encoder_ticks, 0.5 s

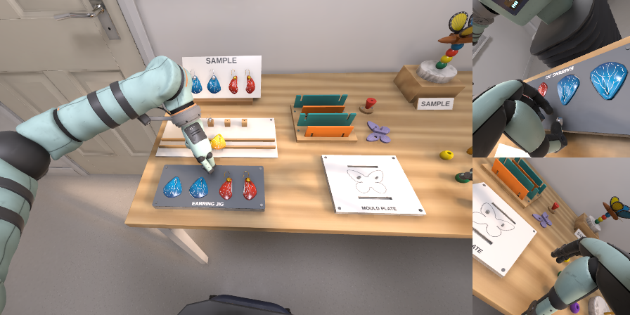R joints -16 86 41 136 95 -82 66, 418 -373 92, 0 0 -100, 100 0 0, 81, tips 13 -10 103, 18 89 104, 3 90 105. L joints 75 57 -51 97 151 -109 -44, 471 145 29, 0 0 -100, 70 72 0, 7, tips 14 -26 91, 15 -53 92, 5 -36 62. Torso joints 131. Base. Head 9 38. Camera 223 12 426, 58 12 -81, 14 -99 -4
1861,3024,2519,3593,3128,1116,2797,81,13,-10,103,18,89,104,3,90,105,2907,2695,1463,3154,3763,802,1549,7,14,-26,91,15,-53,92,5,-36,62,131,0,0,2048,2147,2479

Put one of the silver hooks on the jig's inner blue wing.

1861,3024,2519,3594,3128,1115,2797,81,13,-10,103,18,89,104,3,90,105,2893,2689,1463,3149,3746,808,1538,6,14,-26,91,15,-54,92,5,-36,62,131,0,0,2048,2146,2479
